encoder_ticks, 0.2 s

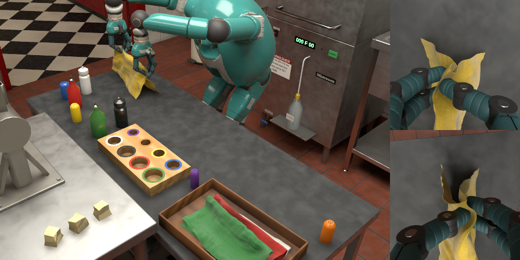R joints 125 53 -72 81 -78 100 60, 567 -107 131, 0 0 -100, -100 3 0, 0, tips 0 8 141, 12 19 146, -12 23 145. L joints 129 51 -83 81 -75 92 54, 573 91 98, 0 -1 -100, 100 -6 0, 0, tips 0 -8 138, 12 -17 145, -12 -16 145. Torso joints 362. Base. Camera 1412 1410 902, -53 -62 -57, -76 64 0
3475,2646,1227,2969,1162,3190,2725,0,0,8,141,12,19,146,-12,23,145,3510,2628,1108,2964,1200,3091,2662,0,0,-8,138,12,-17,145,-12,-16,145,362,0,0,2048

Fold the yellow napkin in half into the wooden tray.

3489,2643,1232,2953,1168,3206,2718,0,0,25,127,12,-5,136,-12,10,140,3529,2629,1116,2949,1212,3114,2671,0,0,-21,129,12,2,137,-12,4,136,362,0,0,2048
